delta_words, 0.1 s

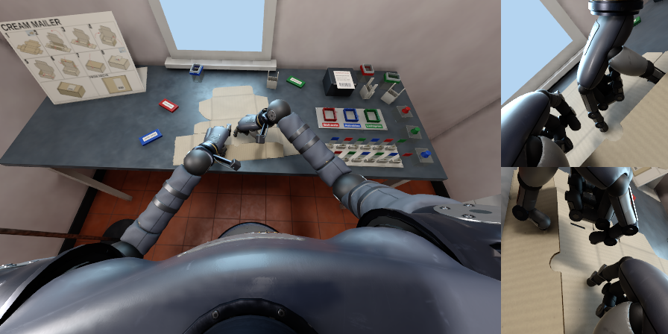R -15 611 419, -1 100 1, -91 -1 40, 68, tips 15 -11 122, 15 101 125, 6 44 75, -10 40 67, -21 39 60. L -91 575 379, 9 93 36, -23 37 -90, 27, tips 16 -18 106, 16 -76 107, 6 -43 74, -10 -40 66, -21 -39 60. Base. Camera 1385, 0 90 43, 100 0 0

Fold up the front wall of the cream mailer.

R right 3 down 15 near 3 tipnear 1 close 15t505503501i501490502m500500500r500500500l501500501 L left 15 up 19 near 27 tipnear 4 cw 2 tipleft 2 close 1t498500500i499500500m500500500r500500500l500500500 B500500500
